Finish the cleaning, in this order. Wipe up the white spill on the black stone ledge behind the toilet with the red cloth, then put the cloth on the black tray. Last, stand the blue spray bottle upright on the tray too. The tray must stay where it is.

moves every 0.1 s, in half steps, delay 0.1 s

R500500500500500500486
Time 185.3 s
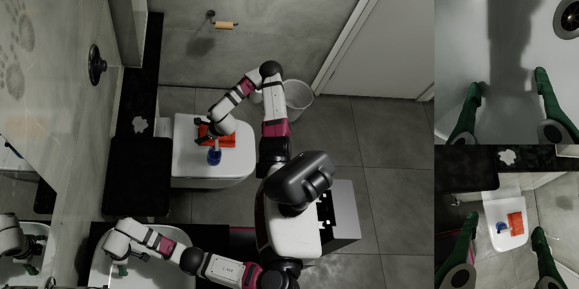C564 R515833424465587535542481589100e570755441 L448834296500600500499500400100e505797287

R505502506500498493500 L493488500500500503500
R512508517501496483500 L483470499500500507500
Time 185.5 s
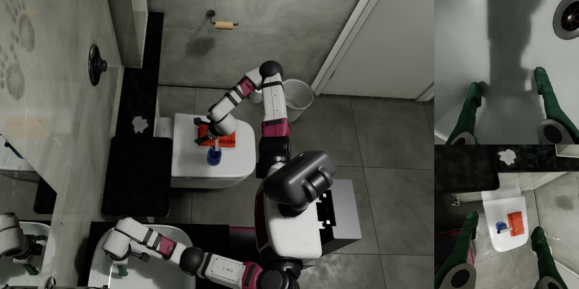C564 R515833424466587535542481589100e570755441 L448834296500600500499500400100e505797287

R524518534496494469500 L472448501499502512500
R534526551493492457500 L462430504498502516500
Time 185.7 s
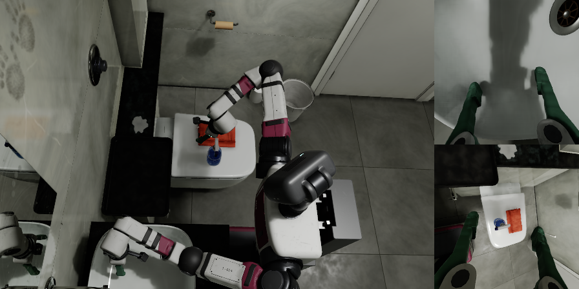C564 R517835426473590534538478590099e570754441 L445829296497600500499500400100e504796287

R541530562482490454500 L458416506497502520500
R545534570474490458500 L457408507497502523500
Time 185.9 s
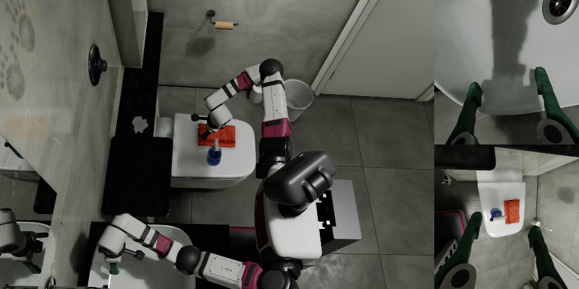C564 R521838432488595530531475592086e570752441 L441821296490599499498499400100e502792287

R547534574468492470500 L460402507499502522500
R547536574463494486500 L465400506499502522500
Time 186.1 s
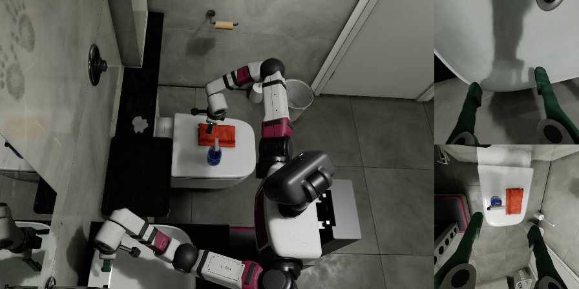C564 R526842440502598519525481595086e571751441 L436811297481598498497498400100e500787287

R544534574468496506500 L471400505500502523500
R541532574473498522500 L474398505500502523500
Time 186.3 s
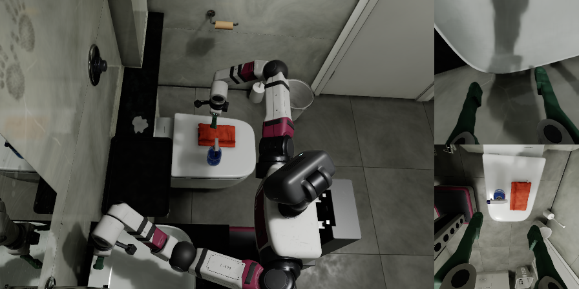C564 R531846449504600504523495597086e575753441 L432799297473596498497497400100e497781288

R539532578484500533500 L478398506499500522500
R538532579497502543500 L482398507499500522500
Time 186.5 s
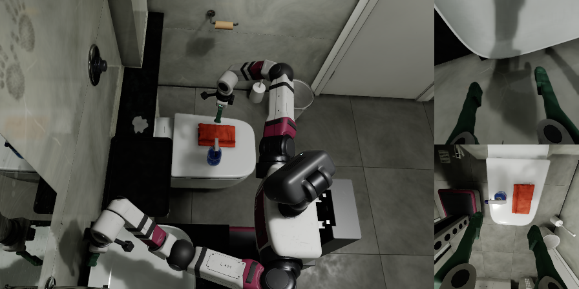C564 R536849457494600495523507597086e580757441 L429788298465594498496496400100e496775288

R537532576510502543500 L487396507500502523500
R535528572521500539500 L490396507500502523500
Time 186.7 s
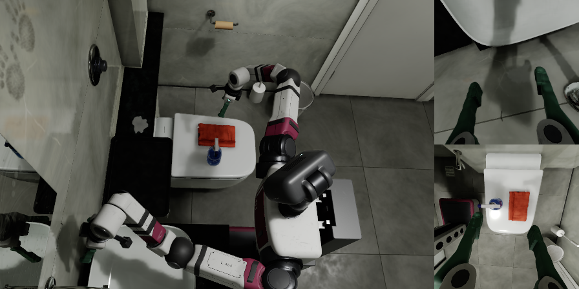C564 R540853466478597495523510597086e588762439 L427777299458590498496496400100e495769288

R527522556523500530500 L492396507500502523500
R519516537518500519500 L496398505500502523500
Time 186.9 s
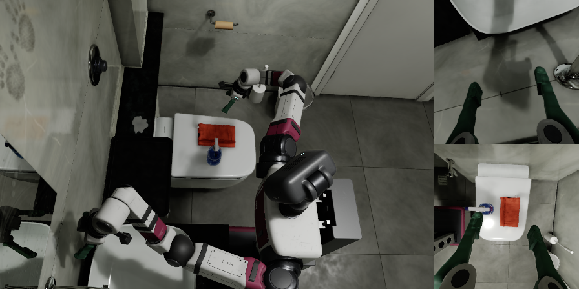C564 R545856474465594503522506597086e595768437 L427765300450586498496495400100e494763289

R507508520513498510500 L502398507500502523500
R501502506 L505396506500500520500
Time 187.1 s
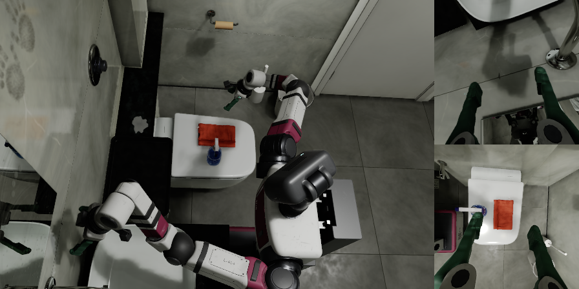C564 R546857477460591508522501598086e599772435 L427753301442582499496495400100e494757289

R500500500502500501500 L510396507500500520500
L515398507501502521500
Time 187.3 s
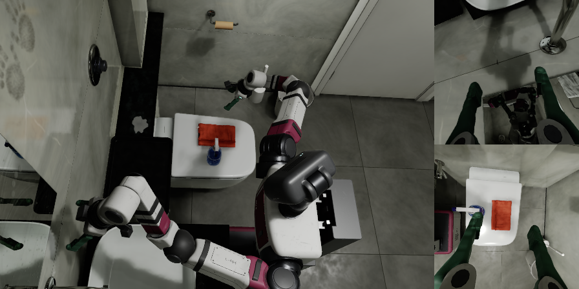C564 R546857478459591509521500598086e600772434 L427742302436577498496495400100e494751290

L521398506501502521500
R498500499 L526398505501502521500
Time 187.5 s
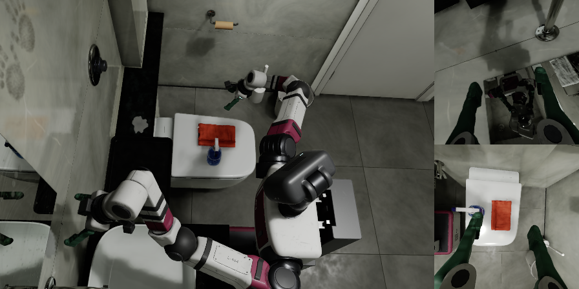C564 R546857478459591509522500598086e600772434 L429730303430572499496495400100e495745290

L529400505503502522500
L531400506503502522500
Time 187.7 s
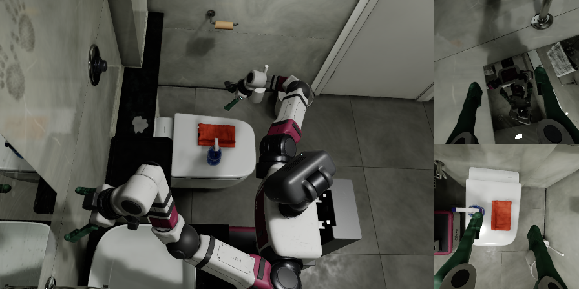C564 R546857478459591509521500598086e600772434 L432719303425566500495495400100e497739291

L534406506501500521500
L535414504501500518500
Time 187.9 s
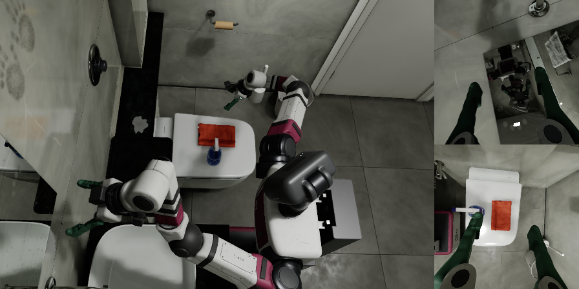C564 R546857478459591509521500598086e600773434 L436708304419559501495496400100e498733291

L530432503501502516500
L522452501501502511500
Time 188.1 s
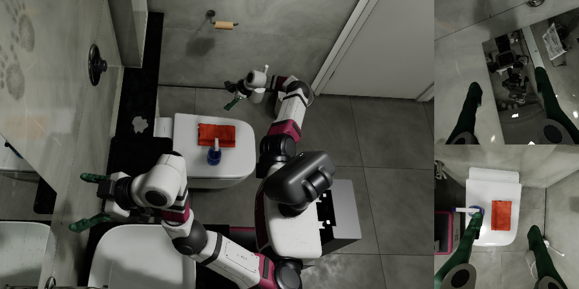C564 R546857478459591509522500598086e600773434 L440699304416554502495496400100e501728292

L511474499501500506500
L503492500500500503500
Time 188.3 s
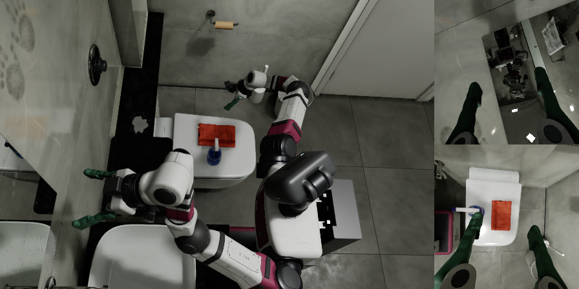C564 R546857478459591509522500598086e600773434 L442694305414551502495496400100e502725292

hold
L498502499
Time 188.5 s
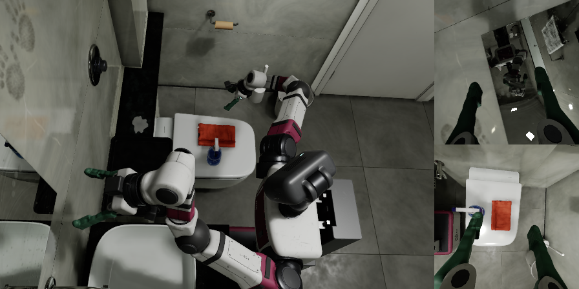C564 R546857478459591509522500598086e600773434 L442694305413550502495496400100e502725292

hold
R501502498 L501502498
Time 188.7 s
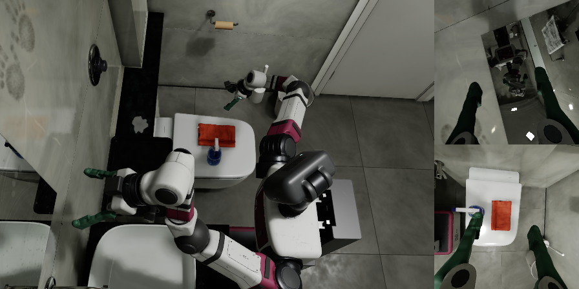C564 R546857478459591509522500598086e600773434 L442694304413550502495496400100e502725292

R501508498e500508500 L501508498e500508500
R500518500e500518500 L500518500e502518501
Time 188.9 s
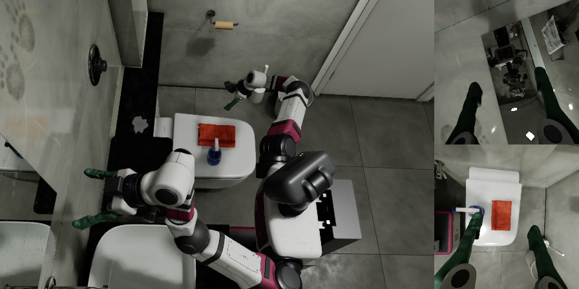C564 R546858478459591509521500598086e600773434 L442694304413550502495496400100e502725292

R500526500e499526502 L499528502e502526501
R497534500e499534502 L499536502e502534501
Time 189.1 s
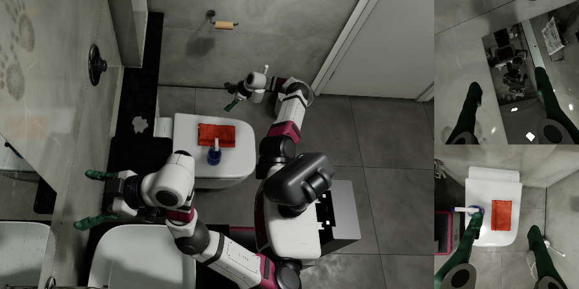C564 R546860478459591509522500598086e600775434 L442697304413550502495496400100e502727292

R500542500e500544500 L500542500e500542500
R500550500e500552497 L501548498e496550499
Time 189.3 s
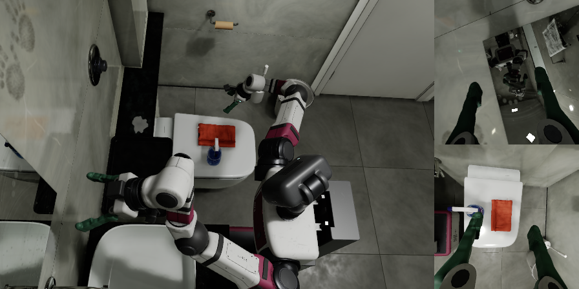C564 R546865478459591509521500598086e600779434 L442702305414550502495496400100e502731292

R500550500e500554497 L501550498e494552501
R498544499e498546499 L500544500e497544500
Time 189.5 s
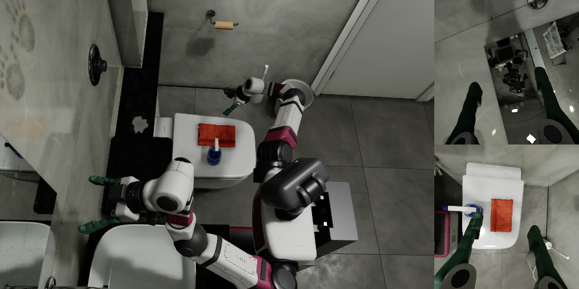C564 R546871478459591509522500598086e600784434 L442707305413550502495496400100e502737292

R500540500e500540500 L498540499e500538500
R500538500e500538500 L500540497e500538500
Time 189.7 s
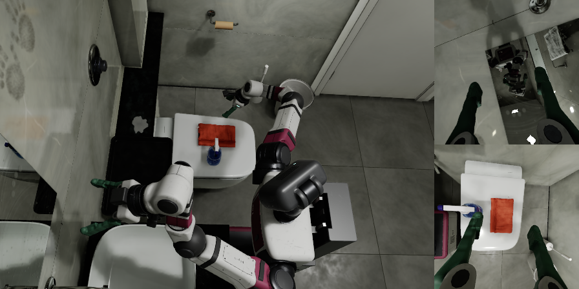C564 R546875478459591509521500598086e599790434 L442712305413550502495496400100e501742292

R500536500e500536500 L501538498e501536498
R501538498e500538500 L500538500e502538501
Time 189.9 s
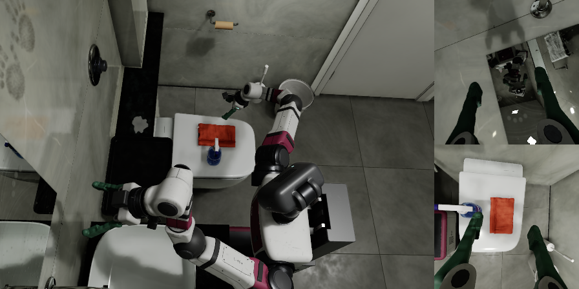C564 R546880478459591509521500598086e599794434 L442716304413550502495496400100e501746292

R501538498e500538500 L500538500e502538501
R500540500e500540500 L500540500e500540500
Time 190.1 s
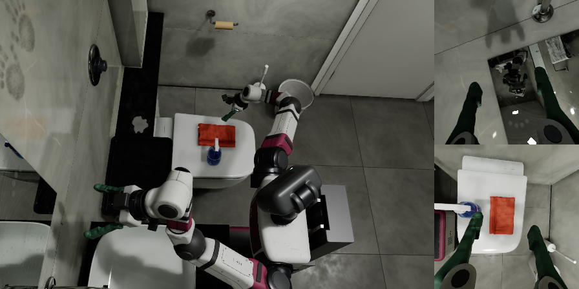C564 R546884477459591509521500598086e600799434 L442721304413550502495496400100e501751292

R500538500e499540502 L501540498e500540500
R500540500e500542500 L501542498e500540500
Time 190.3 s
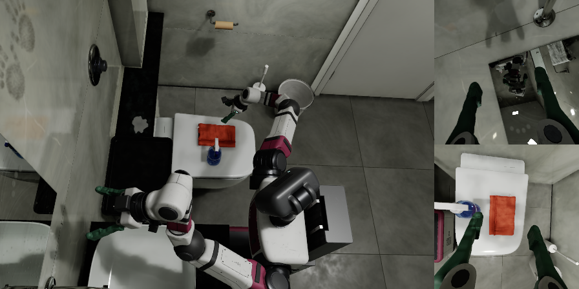C564 R546889478459591509521500598086e600803434 L442725305413550502495496400100e501755292

R500538500e500540500 L500540500e500538500
R500536500e500538500 L500536500e500536500
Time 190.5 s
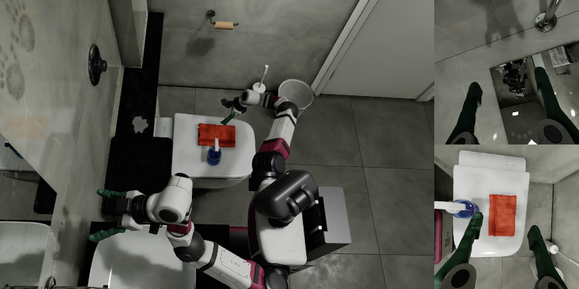C564 R546893478459591509521500598086e600808434 L442730304413550502495496400100e501760292

R500536500e500536500 L500536500e500534500
R500540500e500540500 L501540498e500538500
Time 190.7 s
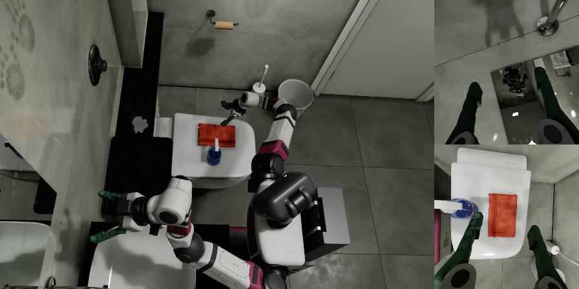C564 R546897478459591509521500598086e599812434 L442734305413550502495496400100e501764292

R500540500e500540500 L500540500e500540500
R500536500e500536500 L500536500e503536500
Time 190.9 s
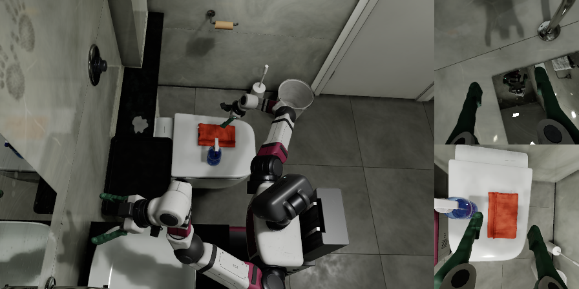C564 R546902478459591509521500598086e599816434 L442738304414550502495496400100e501768292

R500538500e500538500 L500538500e500538500
R501538498e500538500 L501538498e500538500
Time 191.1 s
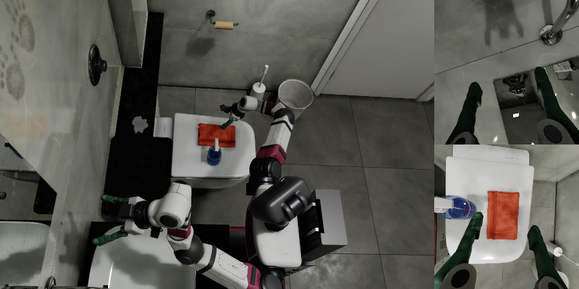C564 R546906478459591509522500598086e599820434 L442743305413550502495496400100e501773292

R501538498e500538500 L500540497e500538500
R500540500e500540500 L500540497e500540500
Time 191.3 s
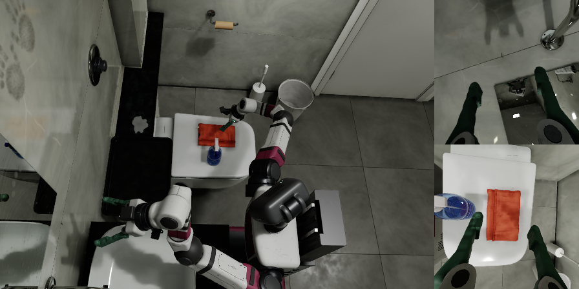C564 R546910478459591509522500598086e600825434 L442747305413550502495496400100e501777292

R498538499e499540502 L500538500e500538500
R500536500e500536500 L500536500e502536501
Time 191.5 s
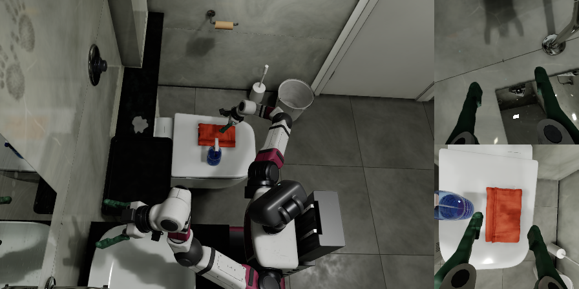C564 R546915478459591509521500598086e600829434 L442751304413550502495496400100e501781292

R500534500e499532502 L500534500e503534500
R500528500e500524503 L500528500e506526499
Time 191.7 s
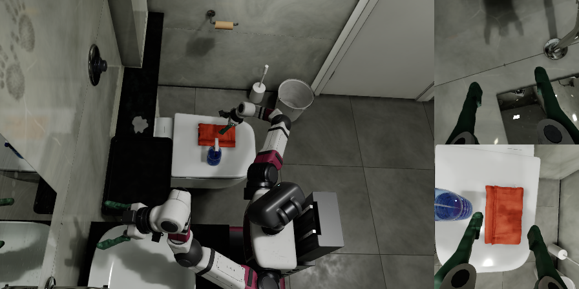C564 R546919478459591509522500598086e600833434 L442755304413550502495496400100e501786292

R500518500e500516503 L501518498e506518499
R500510500 L501510498
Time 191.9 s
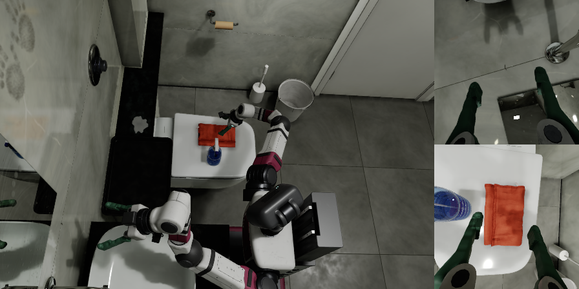C564 R546921478459591509521500598086e600836434 L442758305414550502495496400100e502789292

hold
hold
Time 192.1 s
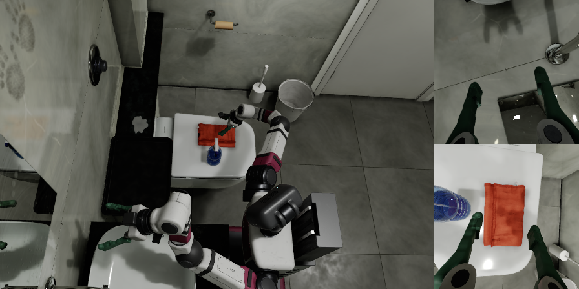C564 R546922478459591509521500598086e600837434 L442759304413550502495496400100e502790292

hold
hold
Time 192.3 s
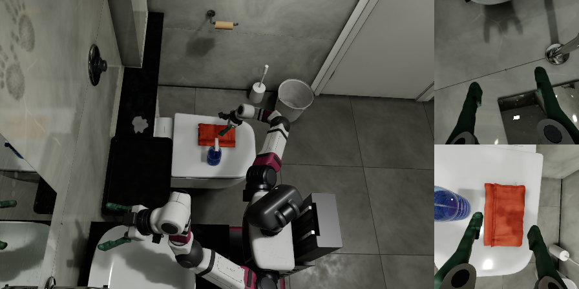C564 R546922478459591509521500598086e600837434 L442759304413550502495496400100e502790292

R497520500503500500500
R494544501506500499500
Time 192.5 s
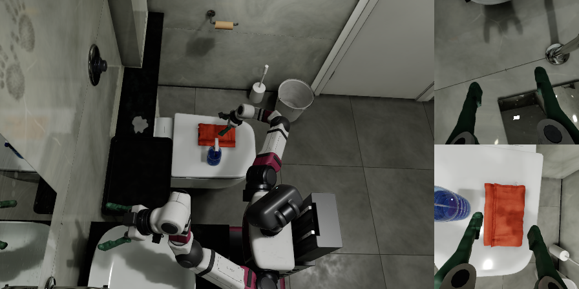C564 R546923478459591509521499598086e600837434 L442759304413550502495496400100e502790292

R489568501507500498500
R486582502507500498500
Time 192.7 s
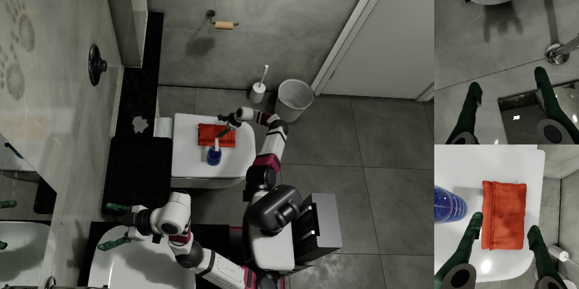C564 R545929478459591512521497598086e599843433 L442759304414550502495496400100e502790292

R487580500507500498500
R490568500
